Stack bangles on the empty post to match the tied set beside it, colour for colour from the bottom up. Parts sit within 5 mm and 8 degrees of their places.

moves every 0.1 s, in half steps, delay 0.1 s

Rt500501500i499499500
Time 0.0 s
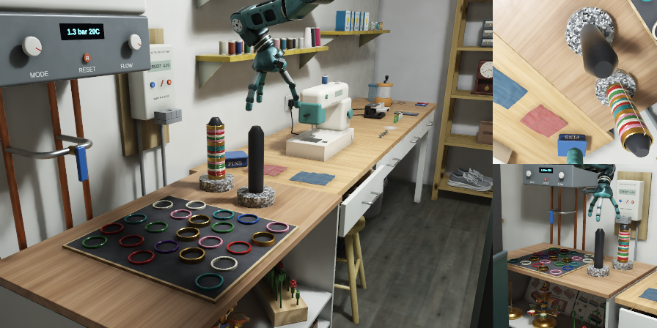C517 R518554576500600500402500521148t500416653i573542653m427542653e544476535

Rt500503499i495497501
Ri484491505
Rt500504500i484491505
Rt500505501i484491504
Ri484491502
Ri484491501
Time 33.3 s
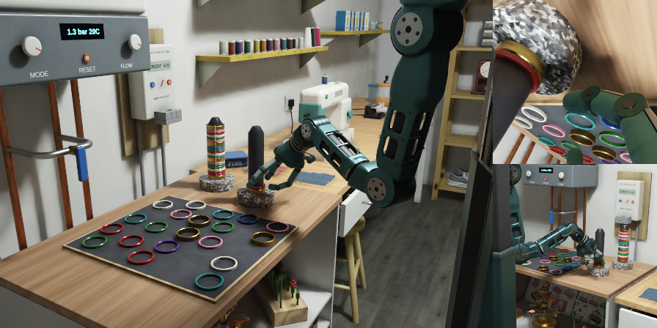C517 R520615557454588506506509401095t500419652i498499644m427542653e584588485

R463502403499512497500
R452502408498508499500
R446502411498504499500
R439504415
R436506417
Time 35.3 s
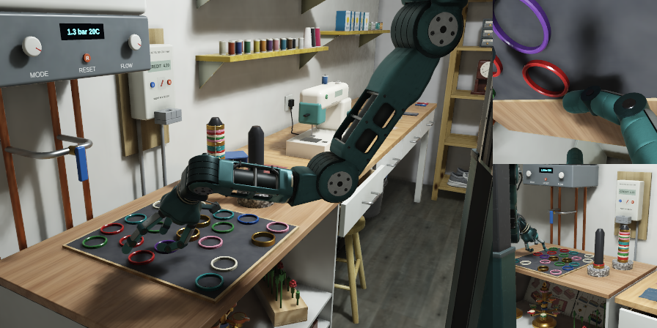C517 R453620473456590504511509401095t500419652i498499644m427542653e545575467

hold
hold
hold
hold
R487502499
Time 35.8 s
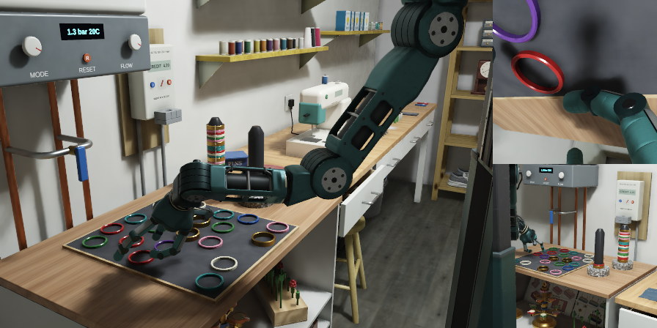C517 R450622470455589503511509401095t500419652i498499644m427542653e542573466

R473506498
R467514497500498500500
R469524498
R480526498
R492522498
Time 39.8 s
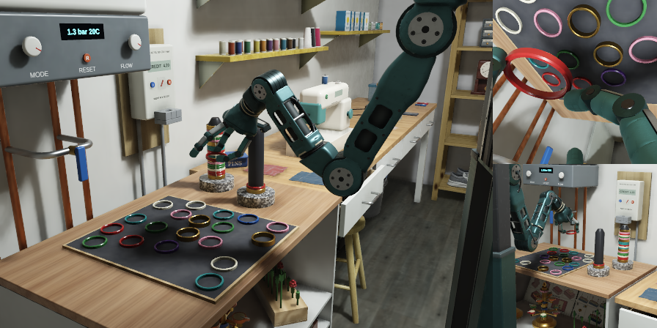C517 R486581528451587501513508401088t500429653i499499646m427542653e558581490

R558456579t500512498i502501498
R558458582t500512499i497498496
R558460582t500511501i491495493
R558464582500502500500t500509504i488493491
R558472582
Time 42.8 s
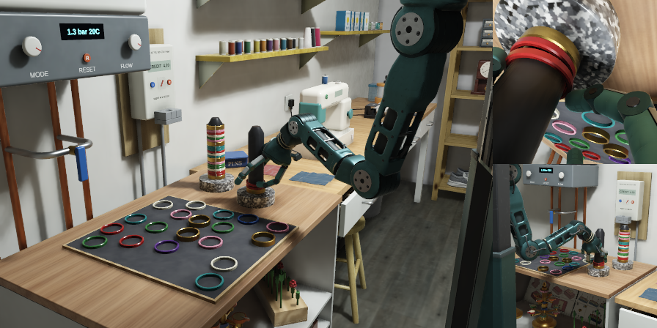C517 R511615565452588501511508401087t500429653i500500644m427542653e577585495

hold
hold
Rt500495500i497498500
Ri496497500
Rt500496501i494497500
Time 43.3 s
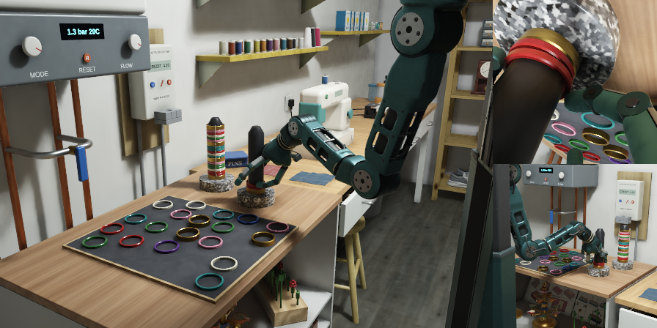C517 R511615565452588502511508401088t500428653i499499644m427542653e577585495

Rt500496501i496498500
Rt500494500i500500499
Rt500496499i504502499
Ri507504501
Ri505503500
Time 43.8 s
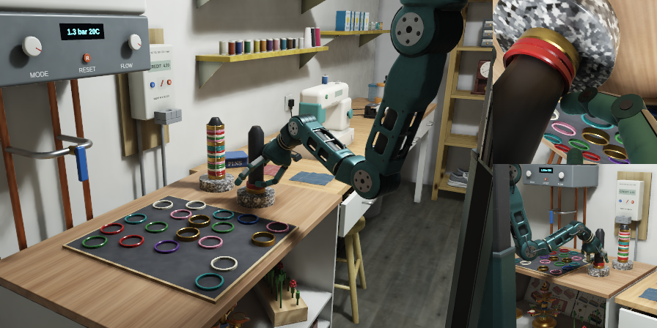C517 R511615565452588502511508401096t500420653i497498643m427542653e577585495

Ri501501501
Ri498499500
hold
hold
R518496501
R535492496
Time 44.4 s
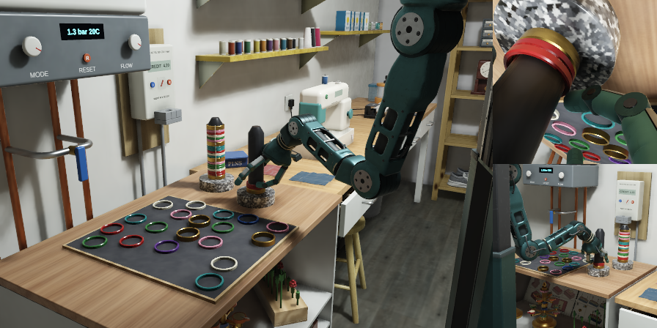C517 R511615565452588502511508401094t500420653i499499644m427542653e577585495

R547490477500502500500
R545490452501504498500
R530494423502506497500
R511496400502506497500
R496500390502504497500
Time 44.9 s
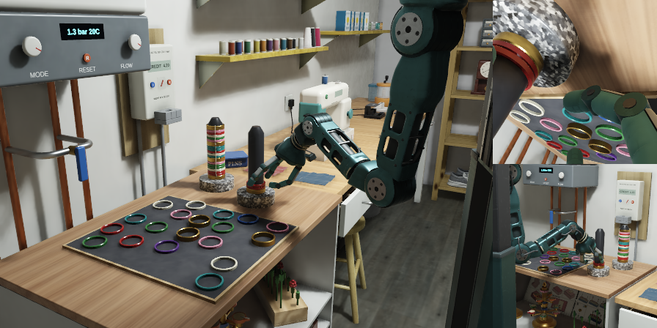C517 R521613556453588504508509401095t500420653i498499644m427542653e584588485

R486504391500504496500
R481506393
R478506393498502499500
R476506392
R473508393
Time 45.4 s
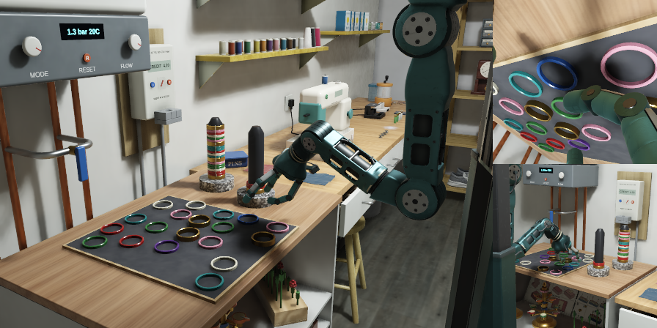C517 R518614529456589507505510401095t500420653i498499644m427542653e597588473

R472508392499498502500
R472510395499496502500
R472508395497494501500
R471506394498494499500
R472508392498494499500
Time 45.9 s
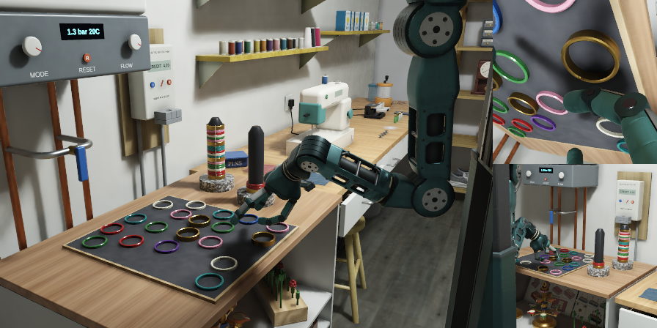C517 R510616498455589506506510401095t500420653i498499644m427542653e600588477

R472508392498494499500
R470510395498494499500
R468514402498494499500
R471522424
R475526452
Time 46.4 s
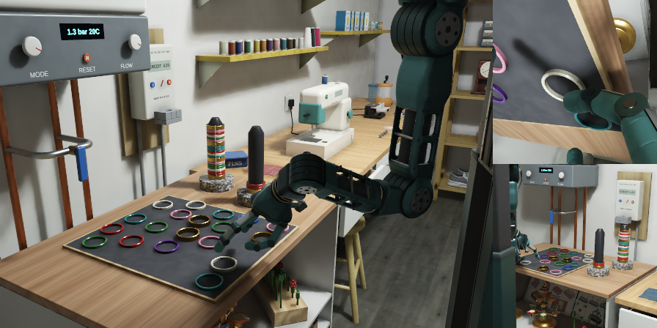C517 R503618472455589505510511401095t500420653i498499644m427542653e587588476

R485518479
hold
R500500500
hold
R498500499
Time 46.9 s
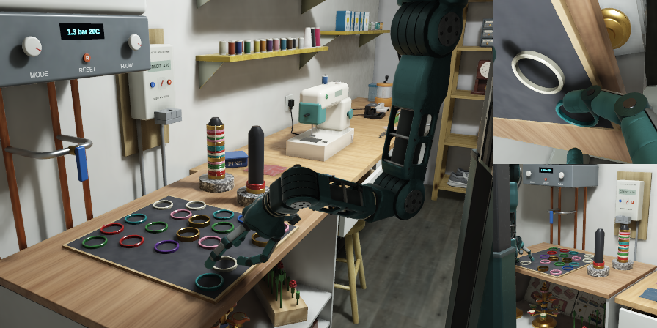C517 R499622463455589504511510401095t500420653i498499644m427542653e583588474

R487502499
R474504496
R467514497497498501500
R467524497
R480528498500500500500
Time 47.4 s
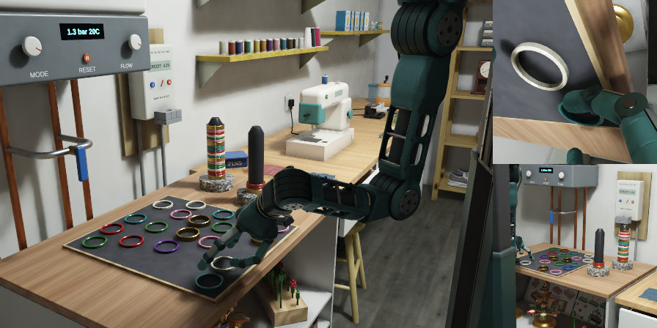C517 R494624463455589503512509401095t500420653i498499644m427542653e580587472

R494524499
R498512499
R500504500
hold
hold
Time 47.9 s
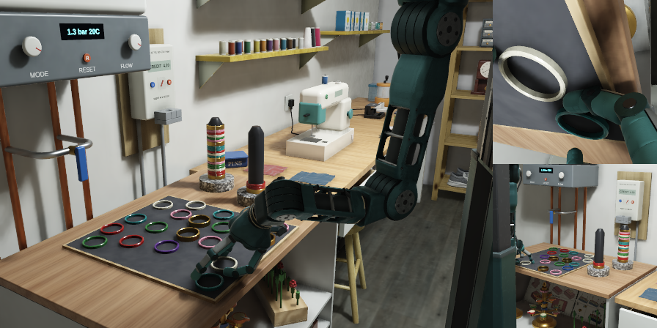C517 R491628462455589503512509401095t500420653i498499644m427542653e578587472

Rt500512500
hold
Rt500512500i500500499
Rt500514499
Rt500518499
Rt500521500i498499499
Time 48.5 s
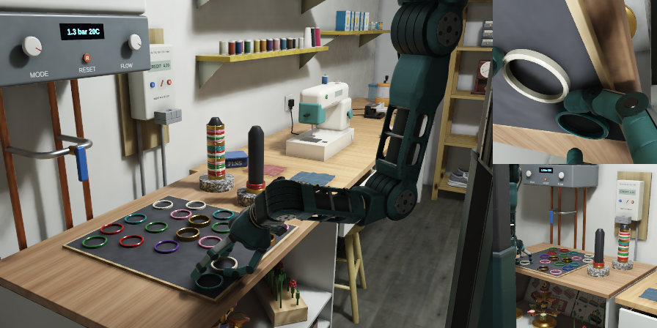C517 R491628462455589503512509401088t500428651i499499644m427542653e578587472

Rt500524501i496498498
Rt500520503i494497497
Rt500516504i492495496
hold
hold
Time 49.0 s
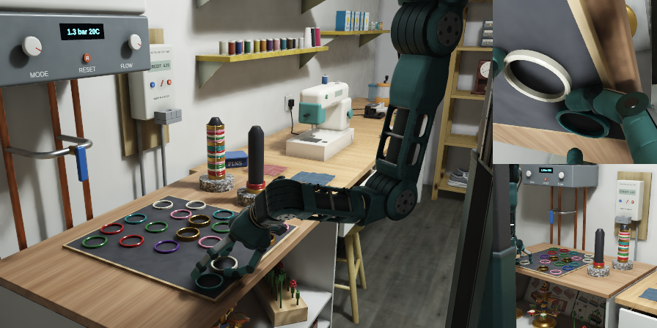C517 R491628462455589503512509401088t500428652i499500645m427542653e578587472

hold
R499498502
R499490502
R500472504
R500452512499500502500
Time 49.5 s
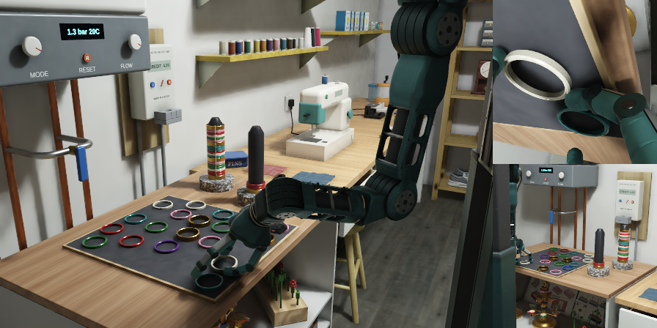C517 R492627462455589503512509401087t500429652i500500647m427542653e578587472

R503436534500500504500
R505428557500500504500
R509428575499500506500
R511436586
R513442592500500504500
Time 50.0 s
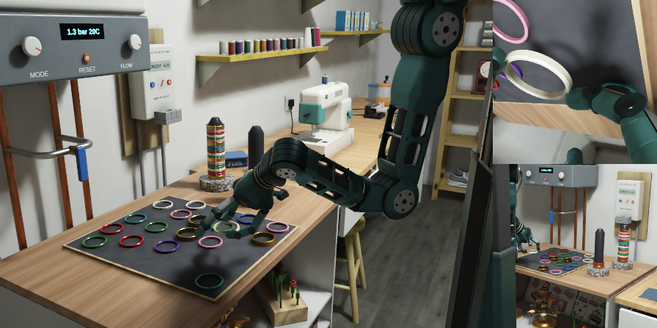C517 R493609476452588501512508401087t500429652i500500647m427542653e580587474

R514444593
R517446592
R517446592
R519446593
R520444591500500500500
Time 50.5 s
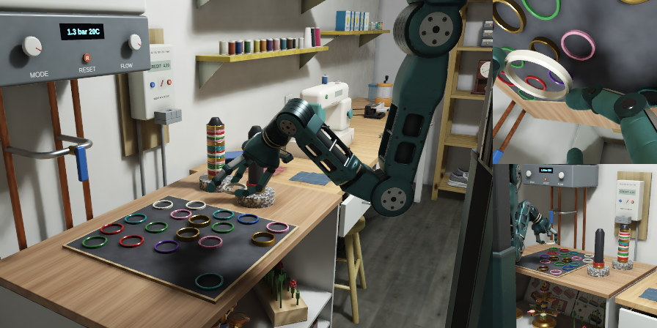C517 R497596498450587501512508401087t500429652i500500647m427542653e579587478

R523444591
R524444592
R525446590
R525446590
R526448593
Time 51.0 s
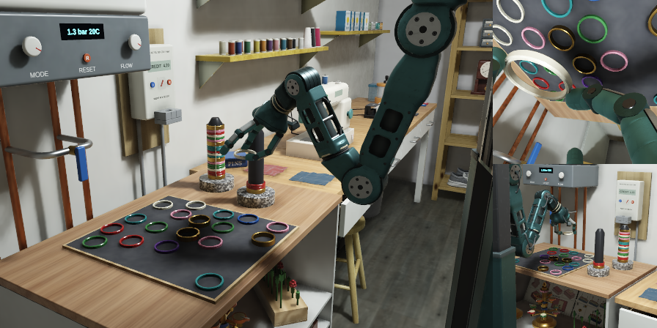C517 R504579525450587500512508401087t500429652i500500647m427542653e569585488

R525452594
R526458597
R525462599
R522474599503502499500
R519486596
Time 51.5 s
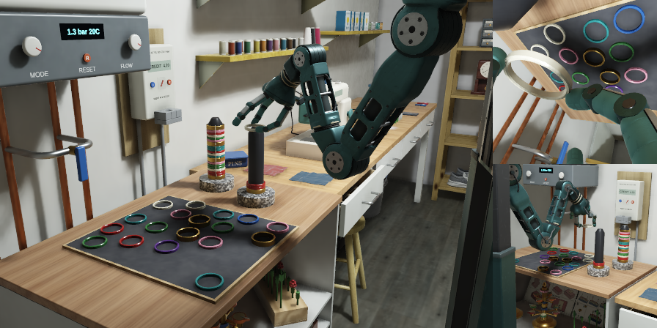C517 R510567551451587501512508401087t500429652i500500647m427542653e562577508

R514504574
R509516547
R504514521500502500500
R501506505
hold
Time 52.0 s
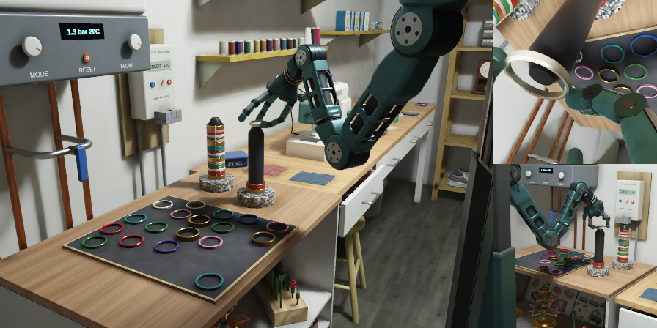C517 R513569566451587501512508401087t500429652i500500647m427542653e564574516

hold
R492500498498500503500
R486502496493498503500
R489508496491498504500
R492514498492500505500
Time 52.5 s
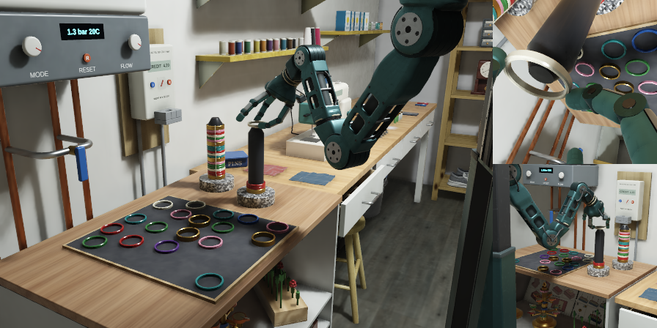C517 R512569565449586498512505401087t500429652i500500647m427542653e564574516

R496522500
R498528499
R500536500
R500544500
R500560500
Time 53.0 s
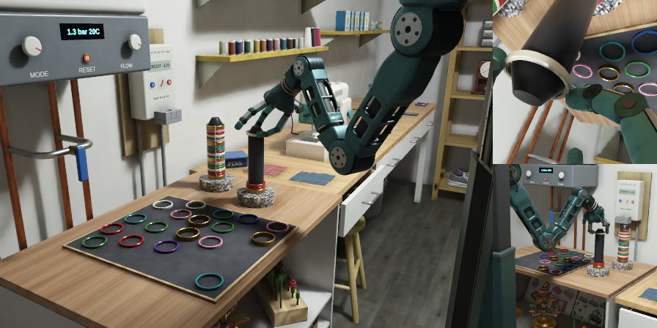C517 R511577565448585496512503401087t500429652i500500647m427542653e566577513

R501572498
R501580498
R500582500500500500500
R500582500
R500580500
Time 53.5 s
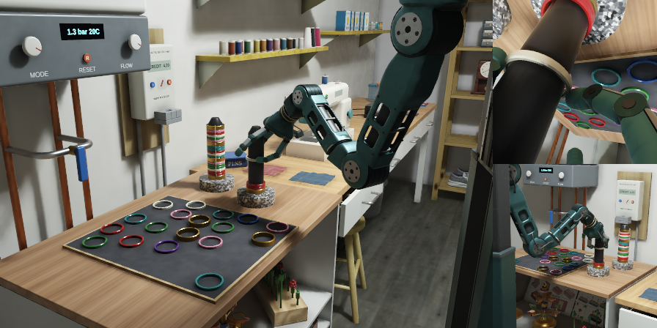C517 R511597565448585496512503401087t500429652i500500647m427542653e573582503

R501570498
R501556498
R500538500
R500526500
hold
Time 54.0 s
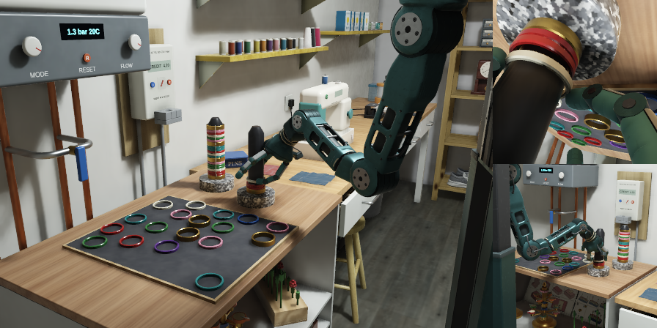C517 R511612565448585496512503401087t500429652i500500647m427542653e577585497

hold
hold
R500500500
Rt500494500i497498496
Ri498499496
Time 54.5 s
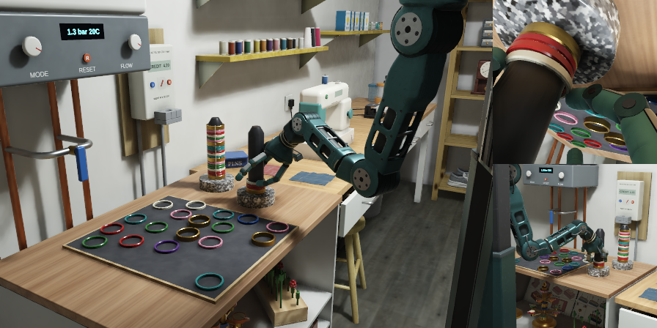C517 R511613565448585496512503401087t500429652i500500647m427542653e577585497

hold
Rt500494500i499499496
Rt500494500i499500499
Ri500500501
Rt500499500
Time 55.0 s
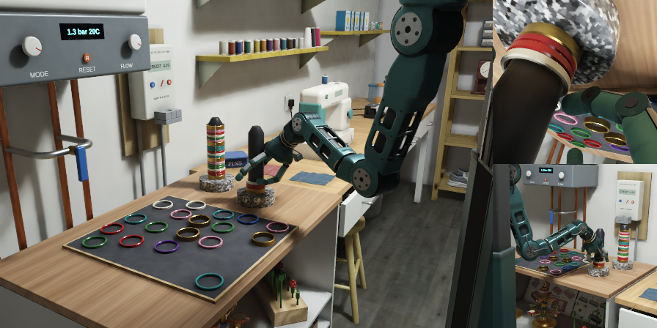C517 R511613565448585496512503401096t500419652i497498642m427542653e577585497

Rt500501500
Rt500502500
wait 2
R516496500
R533492499501502498500
R544488485502508497500
R543486463503514495500
R520486432504520493500
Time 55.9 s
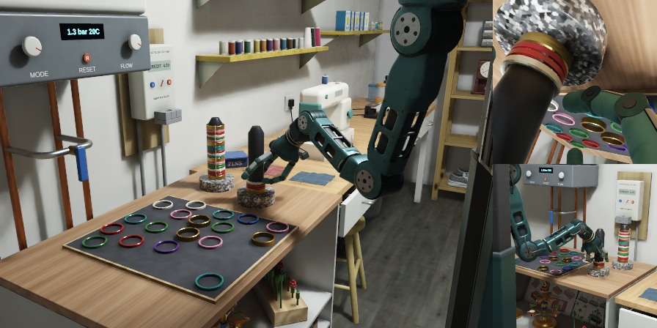C517 R515612565449586498510503401095t500419652i498499644m427542653e580586494

R492490409506526490500
R464496404506526490500
R445502413507522492500
R430508426503516495500
R421510434499510497500
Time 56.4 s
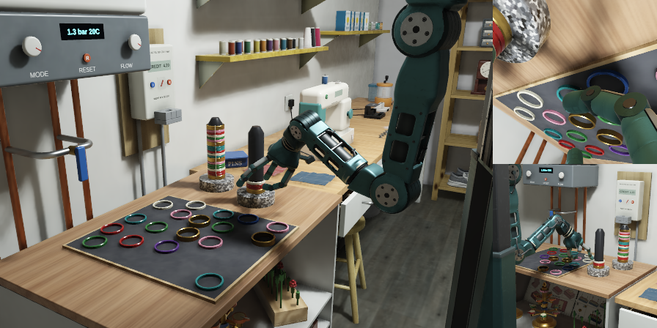C517 R513610543457589514488510401095t500419652i498499644m427542653e584588482

R414510441
R411512446499502502500
R408512452499500502500
R407512456500496500500
R407512460500494500500
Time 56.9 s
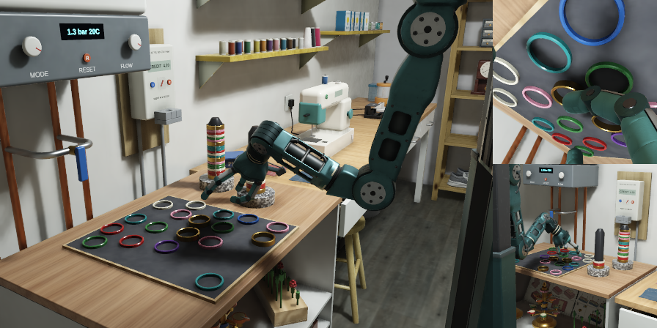C517 R490613527458589516483510402095t500419652i498499644m427542653e571586483

R406512462499494502500
R404512461499494502500
R405514459500492500500
R408516459
R416518461
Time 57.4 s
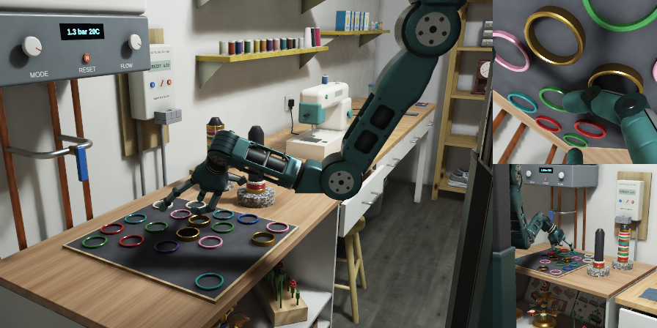C517 R465617516457589514489510401095t500419652i498499644m427542653e552579482

R434522470499498502500
R456526480
R480518490
R495504497
R500500500500500500500
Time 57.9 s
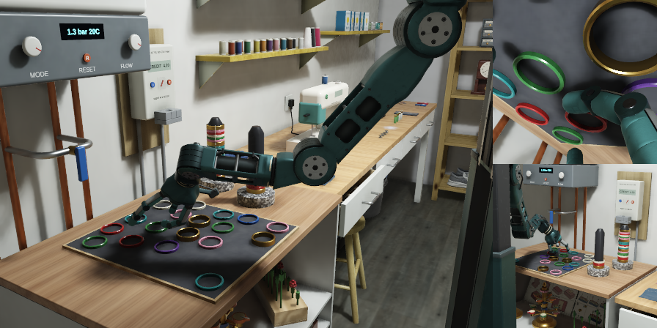C517 R449622509457589513490510401095t500419652i498499644m427542653e538571480

hold
hold
R487500502
R473504502
R466514503
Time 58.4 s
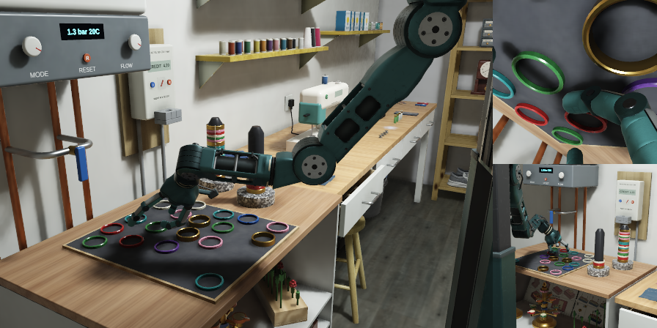C517 R448622509457589513490510401095t500419652i498499644m427542653e537570480

R467526504
R478526501
R493522500
R501514498
hold
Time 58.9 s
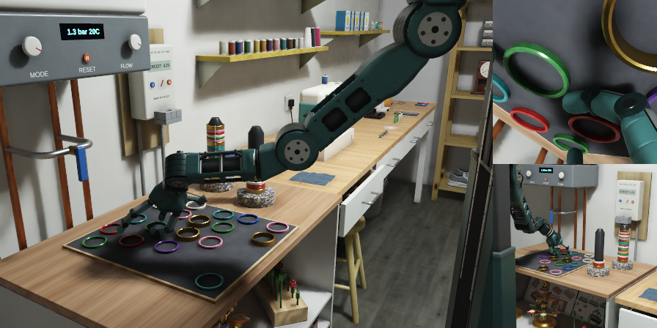C517 R442628510457589513490510401095t500419652i498499644m427542653e529562481

hold
hold
Rt500511500
Rt500512500
Rt500512500
R500500500t500516499
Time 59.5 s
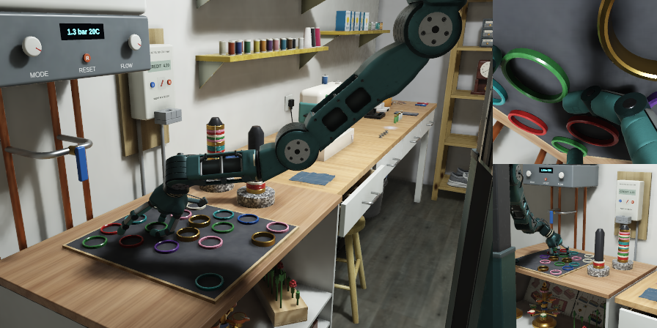C517 R442628510457589513490510401091t500426652i498499644m427542653e529562481

Rt500519500
Rt500523500
Rt500524502i496498498
Rt500521503i493496496
Rt500517504i490494493
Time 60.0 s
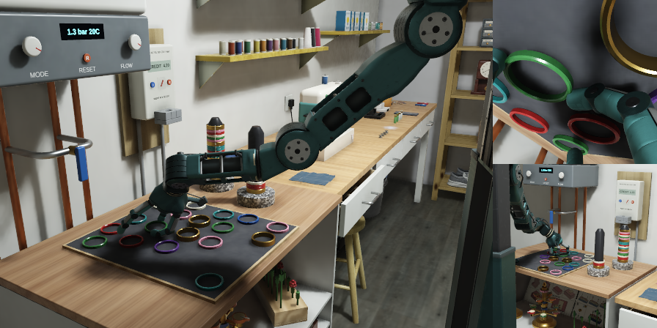C517 R442628510457589513490510401087t500430651i501501646m427542653e529562481

hold
hold
hold
R500498500
R499490502
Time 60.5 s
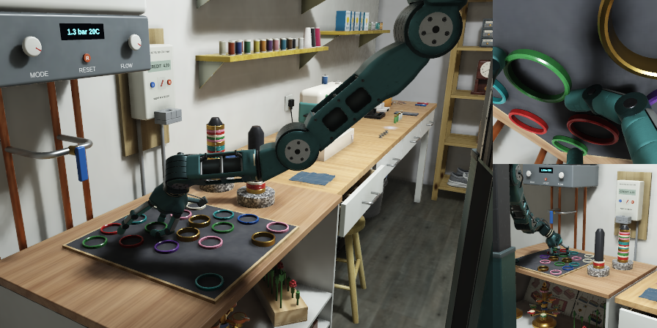C517 R442628510457589513490510401088t500428652i499500645m427542653e529562481

R501472503
R506452506
R523432516498498503500
R540420531499496506500
R556422543499494506500
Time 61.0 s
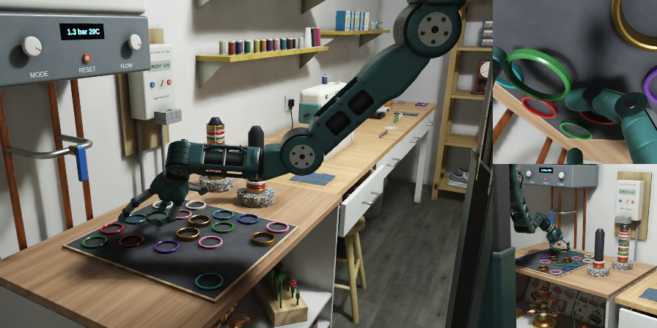C517 R443620511457589513490509401087t500429653i500500646m427542653e533567482

R566428549500492504500
R570434554500492504500
R569436556499492502500
R569436556500492500500
R569438556500492500500
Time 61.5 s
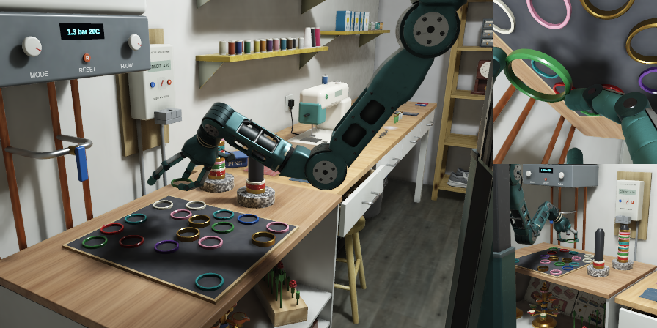C517 R461599524452587508497508400087t500429653i500500646m427542653e547576488

R569438556500492500500
R569440556500490500500
R571440557500492500500
R571442557501492498500
R571442557501494498500
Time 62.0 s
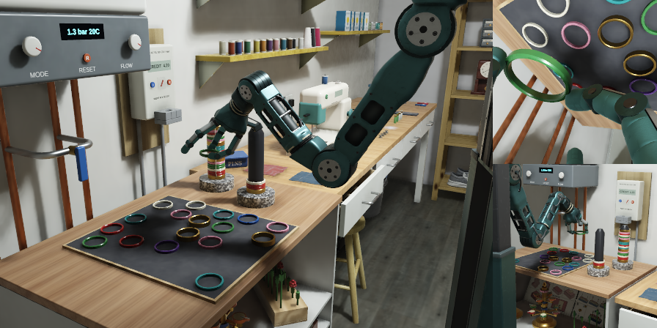C517 R480583539451587504505508400087t500429653i500500646m427542653e553578496

R573446558500494500500
R575452561500494500500
R577458562
R578468564498498499500
R575482561500498500500
